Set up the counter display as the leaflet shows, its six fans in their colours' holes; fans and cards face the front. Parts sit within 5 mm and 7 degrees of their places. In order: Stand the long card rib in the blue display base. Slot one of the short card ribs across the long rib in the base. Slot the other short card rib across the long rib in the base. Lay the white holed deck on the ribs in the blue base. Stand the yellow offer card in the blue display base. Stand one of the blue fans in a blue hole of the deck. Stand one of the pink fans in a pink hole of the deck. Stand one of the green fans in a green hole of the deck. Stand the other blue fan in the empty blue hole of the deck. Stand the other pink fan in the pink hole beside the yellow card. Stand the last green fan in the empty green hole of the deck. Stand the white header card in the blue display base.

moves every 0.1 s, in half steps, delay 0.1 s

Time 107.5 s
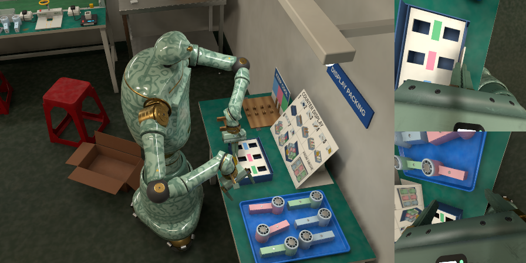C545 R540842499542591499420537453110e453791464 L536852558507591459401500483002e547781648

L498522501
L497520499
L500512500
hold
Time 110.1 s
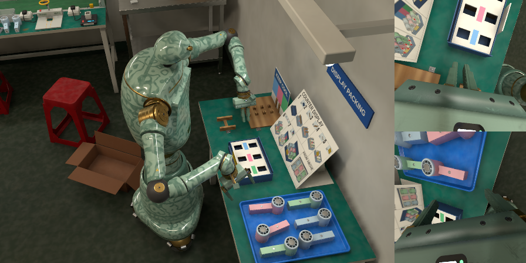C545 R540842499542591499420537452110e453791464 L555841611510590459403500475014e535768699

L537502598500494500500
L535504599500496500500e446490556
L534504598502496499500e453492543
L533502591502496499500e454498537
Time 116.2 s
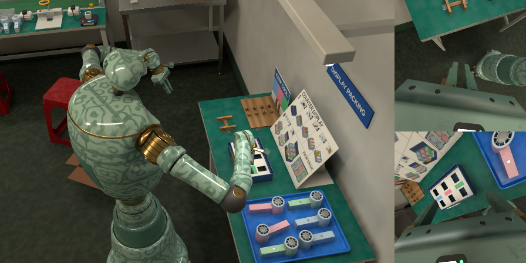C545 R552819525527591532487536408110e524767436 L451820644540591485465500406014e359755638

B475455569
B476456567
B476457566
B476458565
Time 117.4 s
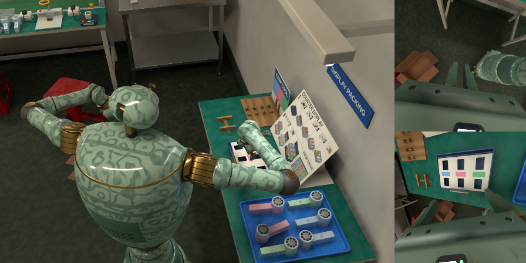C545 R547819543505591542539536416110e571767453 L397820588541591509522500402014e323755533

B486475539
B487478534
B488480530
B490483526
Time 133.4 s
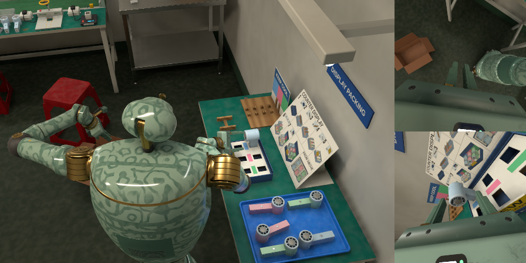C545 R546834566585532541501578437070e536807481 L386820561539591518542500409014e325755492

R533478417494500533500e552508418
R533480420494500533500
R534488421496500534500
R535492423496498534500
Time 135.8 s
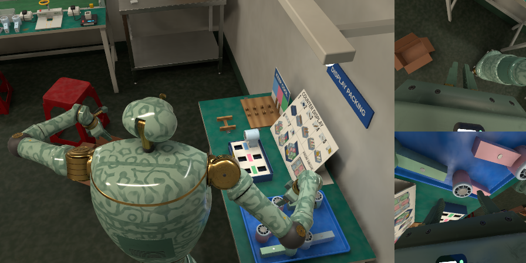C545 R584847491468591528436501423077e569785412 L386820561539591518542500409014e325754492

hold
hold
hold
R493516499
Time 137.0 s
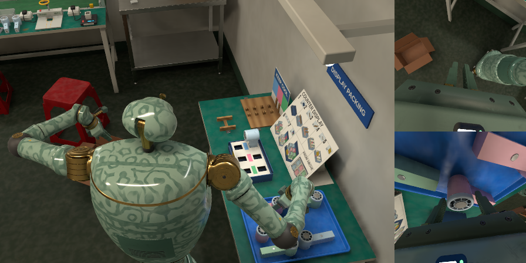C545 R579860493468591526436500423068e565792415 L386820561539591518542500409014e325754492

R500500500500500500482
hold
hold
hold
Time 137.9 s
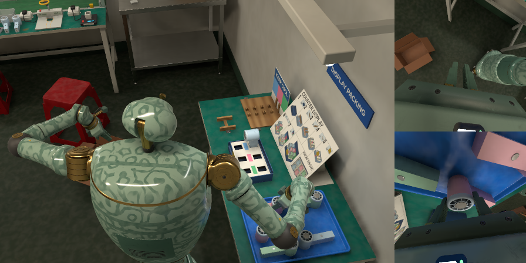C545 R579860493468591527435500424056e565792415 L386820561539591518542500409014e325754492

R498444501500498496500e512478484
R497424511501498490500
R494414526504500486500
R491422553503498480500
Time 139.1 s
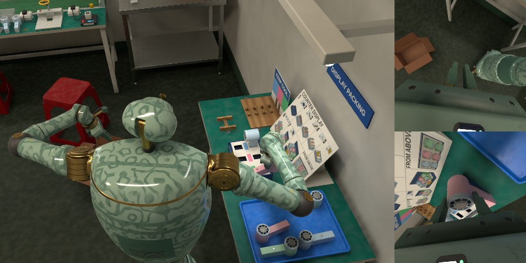C545 R573827529517593532447536423056e582780442 L386820561538591518542500409014e325755492

R482482549505498465500e470540561
R481486540505498465500
R482490533505498465500
R482492529505498465500
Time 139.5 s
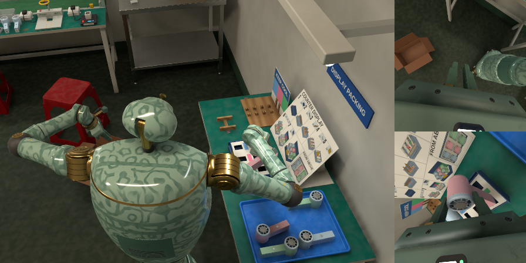C545 R569823541541583536461552424056e576789456 L386820561538591518542500409014e325755492

R482492526505498465500
R481492527504498463500
R480490525504498463500
R480490525505498465500
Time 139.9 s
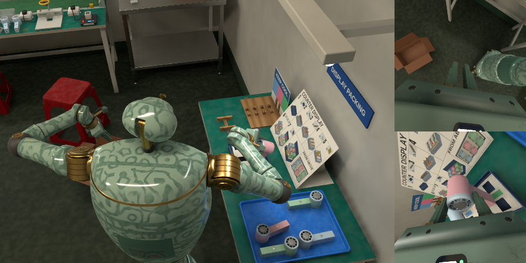C545 R565822547562567540479564426056e568795464 L386820561538591518542500409014e325755492

R480490525505496465500
R478490526507496464500
R478492526505498465500
R484502529504500470500
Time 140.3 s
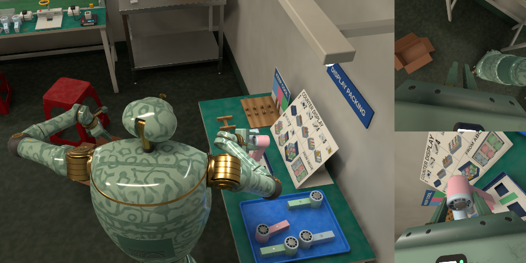C545 R561819553578545544499570429056e561799471 L386820561538591518542500409014e325755492

R491512533503500477500
R497522531502498487500
R501526527500498496500
R503518514
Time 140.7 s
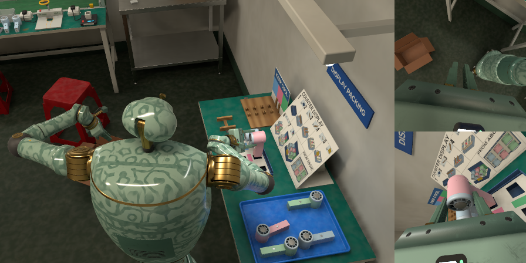C545 R558822561584530545512571430056e555799478 L386820561538591518542500409014e325755492

R499506503500500500500
R499500498
hold
hold
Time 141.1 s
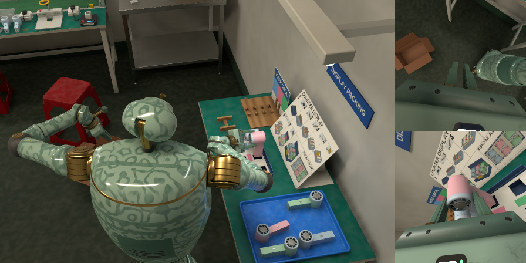C545 R559824563584529545513570430056e554799479 L386820561539591518542500409014e325755492

R500500500
R499504498
R497508499500502500500
R499510498
R500510500
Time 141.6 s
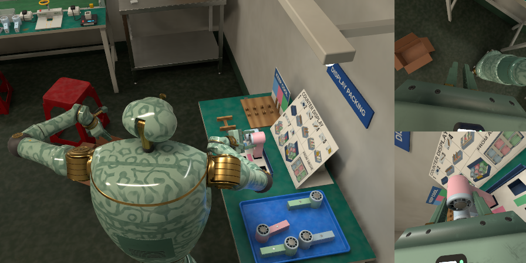C545 R558826563585530545512570430056e554800480 L386820561539591518542500409014e325755492

R502510499
R501508497
R499508498
R500508500
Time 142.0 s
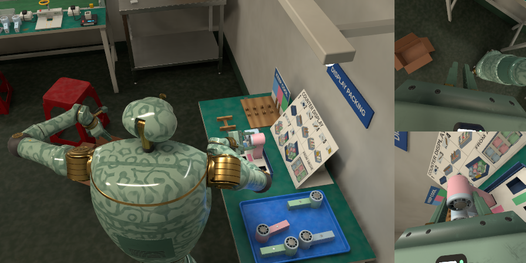C545 R559828563585530544512570430056e553800479 L386820561539591518542500409014e325755492

R500504500
hold
hold
R499510498
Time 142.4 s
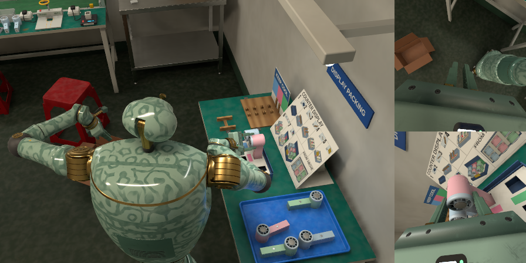C545 R558829563585530544512570430056e553800480 L386820561539591518542500409014e325755492

R499524498
R499532498
R500534500e495500507
R500532500
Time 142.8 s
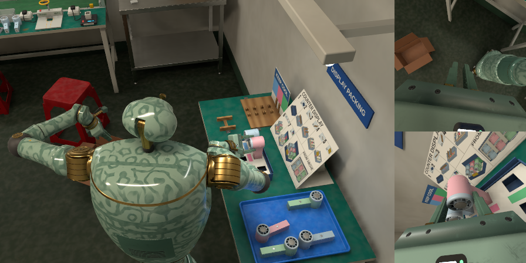C545 R558834563585530544512570430056e551801480 L386820561539591518542500409014e325755492

R500528500
R499516498
hold
hold
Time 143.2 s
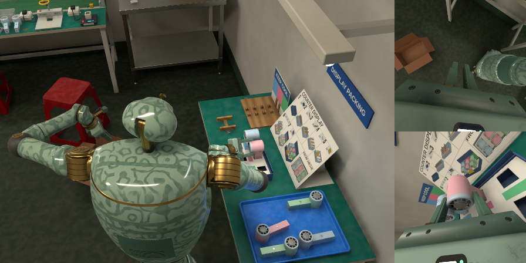C545 R558840563585529544512570430056e550801481 L386820561539591518542500409014e325755492

R499500498498500501511
hold
R500500500500500500500
hold
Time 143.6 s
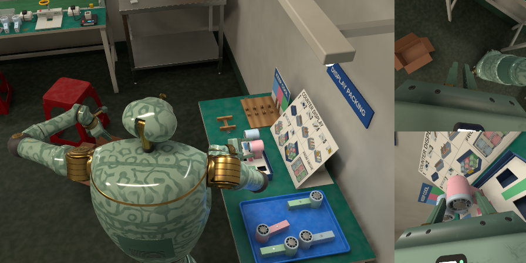C545 R558840562585530544512570430067e550801481 L386820561539591518542500409014e325755492

hold
hold
hold
R480490488
R458480475
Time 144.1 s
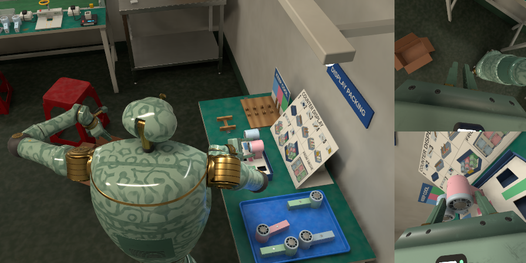C545 R558840562585530544512570430067e550801481 L386820561539591518542500409014e325755492

R453474465500500504500
R461474460500502509500
R497480458502504520500
R533488461502506529503
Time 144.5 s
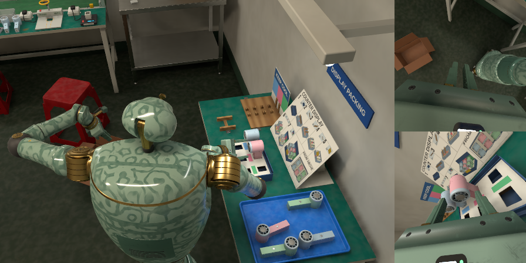C545 R549835555583535544507571430067e548805476 L386820561539591518542500409014e325755492

R548492464501508534500e553482459
R548490464502508536504
R546490463503506533500
R547490462503506533500
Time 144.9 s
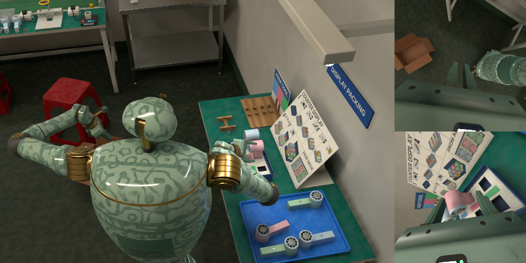C545 R559833546573555541485571431071e559802466 L386820561539591518542500409014e325754492

R548490464502506536500
R547490465502506536503
R547492462501506534500
R549494461501506534500
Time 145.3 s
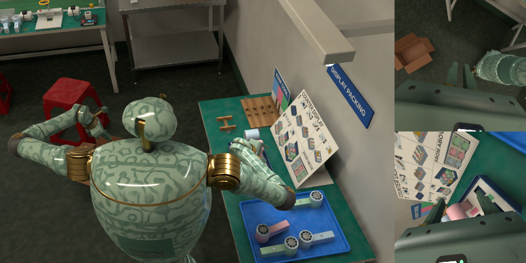C545 R569831538558572539463565433074e571794455 L386820561539591518542500409014e325755492

R553496459501506534500
R549498461502506531500
R530496476500504521500e528448468
Re498502485
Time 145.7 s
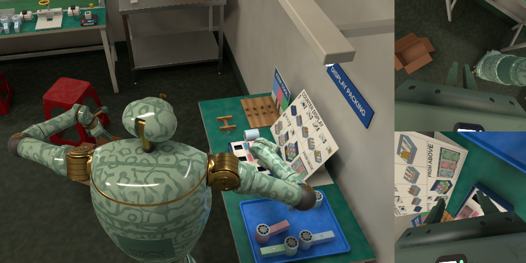C545 R580830530541583537446555436074e584776443 L386820561539591518542500409014e325755492

R505500497499500503503e486526487
R528504480500502512500e503488469
R551510460501506527500e520446450
R564510450503506533500e513448438
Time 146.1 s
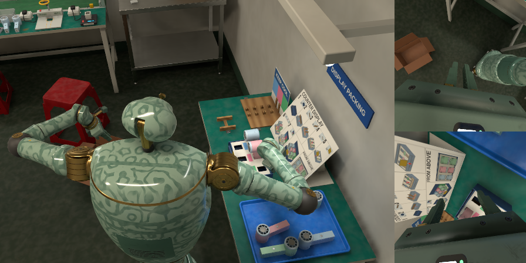C545 R585831526533587537440550437077e584775438 L386820561539591518542500409014e325755492

R570512449501506534500e495480438
R576514448501506534500
R577518445503506533500
R579522444502506531500
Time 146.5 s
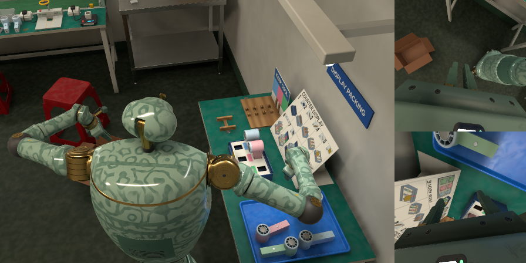C545 R601834515511592537426532441077e584769425 L386820561539591518542500409014e325754492

R579524444502506531500
R577524445501504530500
R575526446501504530500
R567526453501506527500
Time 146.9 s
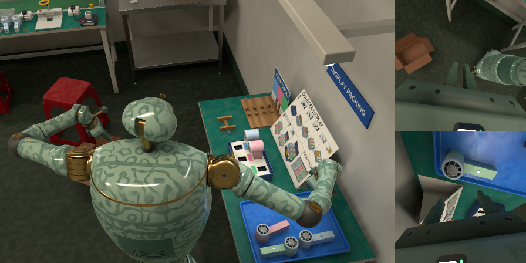C545 R618839502490592538418514444077e583771423 L386820561539591518542500409014e325754492

R557528463502506524500
R534532479501504518500
R512534493499502510500
R502524499
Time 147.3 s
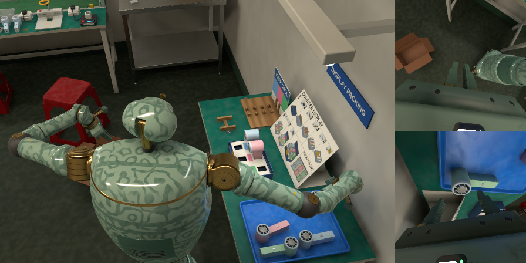C545 R628846496476588540415501447077e584774434 L386820561538591518542500409014e325754492

hold
hold
R500500500500500500500
R500500500
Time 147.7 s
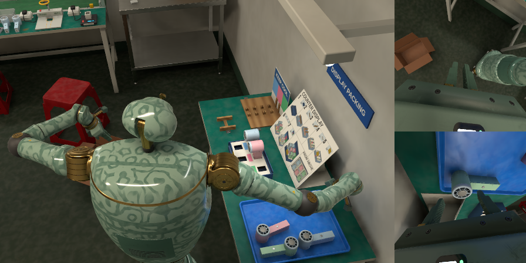C545 R628848496475588540415500447077e584776437 L386820561539591518542500409014e325754492

hold
hold
R493514504
R486532508500500500494
R485538511
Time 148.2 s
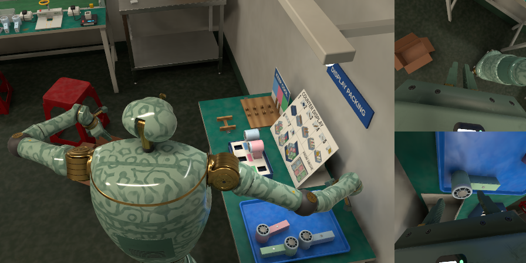C545 R627850496475588540415500447077e583777438 L386820561539591518542500409014e325754492

R487536514499502498491
R490532515
R492528511500500500500
R497516506
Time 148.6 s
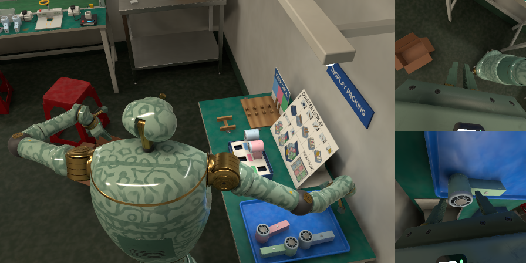C545 R624858499476589539415500447068e581781442 L386820561539591518542500409014e325754492

hold
hold
R499498498500500500482
hold
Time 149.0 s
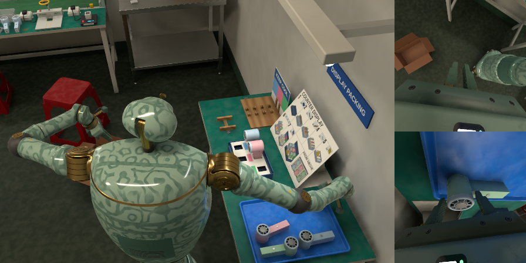C545 R624860500475589539415500447068e580782444 L386820561539591518542500409014e325754492

hold
hold
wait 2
R502474499499500498490
R500446500501500497500
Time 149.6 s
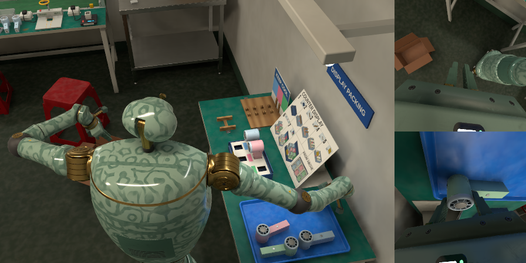C545 R624860500475589539415500447057e580782444 L386820561539591518542500409014e325754492

R495422498502500495500
R485410502502500492500
R463414512505500484500
R442426519505500476500e491472423
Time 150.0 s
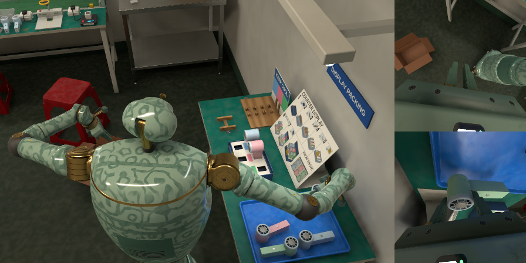C545 R623845500480590540415505448057e584773430 L386820561539591518542500409014e325754492

R426442523507500471500
R419458527507500468500
R415466529509500467500
R415466532509500467500
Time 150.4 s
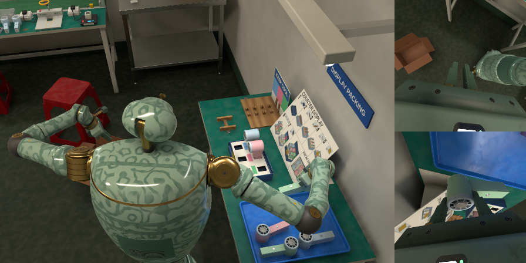C545 R608832505501590544418526449057e581769415 L386820561539591518542500409014e325755492

R418468530509500467500
R425470531508500466500e492524507
R434474530508500466500e496528521
R440478532508502466500e500530532
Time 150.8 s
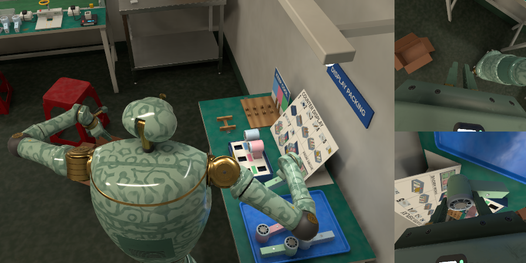C545 R590825512525584549428550451057e578773413 L386820561538591518542500409014e325755492

R447480532509502467500e500534541
R454482533507500468500e496540546
R462488531506500467500e488548548
R467490530508500466500e477554545
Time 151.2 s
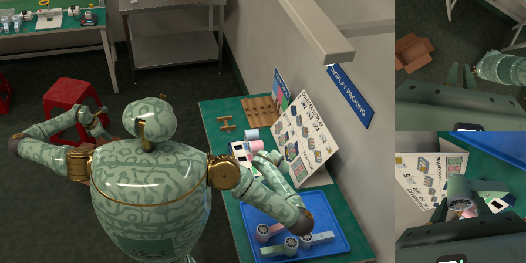C545 R578821519546571553444569455057e577780422 L386820561538591518542500409014e325755492

R471492530509500467500e468556541
R475494533509502467500e465554540
R475496533508502466500
R477496532506500467500
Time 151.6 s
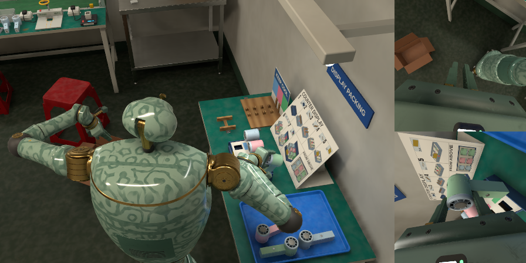C545 R572819526563553557464585461057e571793432 L386820561538591518542500409014e325755492

R476494530506500467500
R476496530507500468500
R480504534508500473500
R488514536504500479500
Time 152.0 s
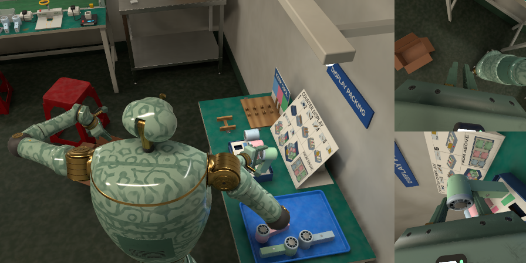C545 R566818534575532558487593466057e563802440 L386820561538591518542500409014e325755492

R495524532502500487500
R501528527
R503516514
hold
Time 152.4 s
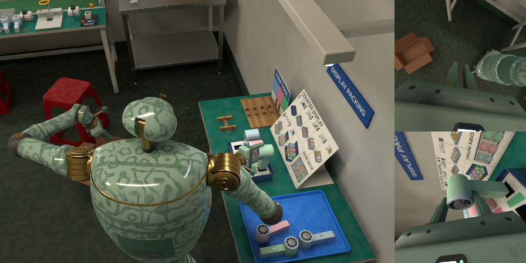C545 R565823541578522559497595468057e559805447 L386820561538591518542500409014e325755492

R499500498
hold
hold
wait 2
R500502500499500498500
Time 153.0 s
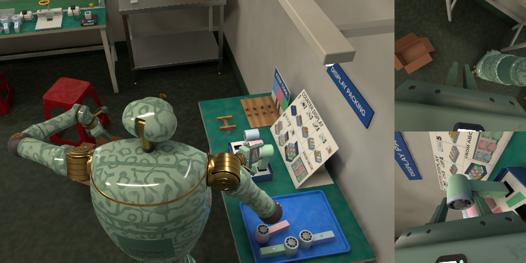C545 R565824542577523559497595468057e559805447 L386820561539591518542500409014e325755492

R498506501
R497508499
R499508498
R501508497
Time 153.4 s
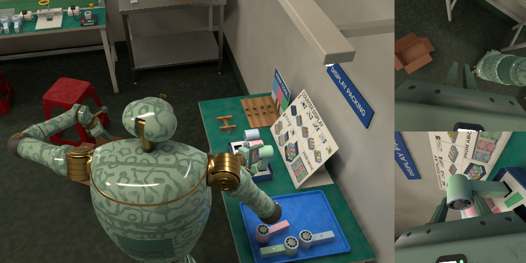C545 R564826542578523559497594467057e559805448 L386820561539591518542500409014e325755492

R502506499
R502506499
R502506499e505498504
R499508498499500498500e503498505
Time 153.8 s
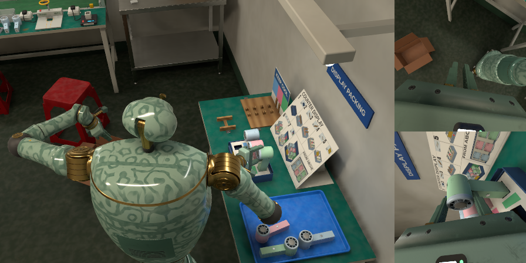C545 R565828542578523559497594467057e558806447 L386820561539591518542500409014e325755492

R498506501
hold
hold
hold
R494510501497500495500
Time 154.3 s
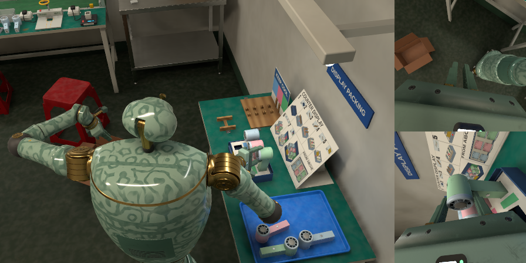C545 R564829542578522559498594467057e559805448 L386820561539591518542500409014e325755492

R489524504494500490500
R490530506496500489500
R491534505496500493500
R494536501497500495500
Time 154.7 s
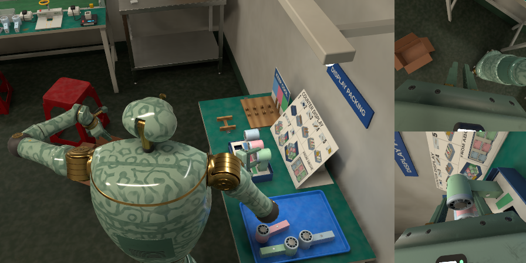C545 R563833543579519558504593464057e556807450 L386820561539591518542500409014e325755492

R496532500497500495500
R497520499
hold
hold
